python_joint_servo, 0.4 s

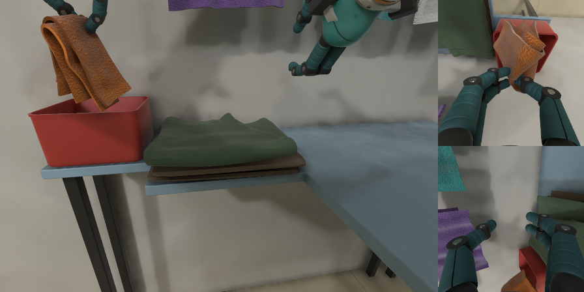R joints 63 68 -38 138 13 -85 -105, 564 -213 1004, 94 -2 -34, -34 0 -94, 50, tips 0 -34 145, 12 33 146, -12 33 147. L joints 101 55 -47 98 69 -100 -31, 605 146 1041, 46 -1 -89, 0 100 -1, 3, tips 0 12 144, 12 -9 145, -12 -7 146. Torso joints 414. Base. Head -8 23. Camera 192 -13 980, 91 -14 -39, -15 -99 0
right.servo_j([1.108, 1.190, -0.661, 2.415, 0.231, -1.479, -1.837])
right.gripper.move(0.050)
right.move_thumb(0.000, -0.034, 0.145)
right.move_index(0.012, 0.033, 0.146)
right.move_middle(-0.012, 0.033, 0.147)
left.servo_j([1.771, 0.961, -0.821, 1.712, 1.209, -1.739, -0.535])
left.gripper.move(0.003)
left.move_thumb(0.000, 0.012, 0.144)
left.move_index(0.012, -0.009, 0.145)
left.move_middle(-0.012, -0.007, 0.146)
torso.move(0.414)
base.move(0.000, 0.000, 0.000)
head.move(-0.148, 0.398)

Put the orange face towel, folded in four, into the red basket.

right.servo_j([1.100, 1.196, -0.659, 2.421, 0.220, -1.474, -1.832])
left.servo_j([1.774, 0.959, -0.822, 1.714, 1.208, -1.742, -0.532])
left.gripper.move(0.000)
left.move_thumb(0.000, -0.014, 0.129)
left.move_index(0.012, 0.011, 0.135)
left.move_middle(-0.012, 0.014, 0.135)
base.move(0.044, 0.055, 0.000)
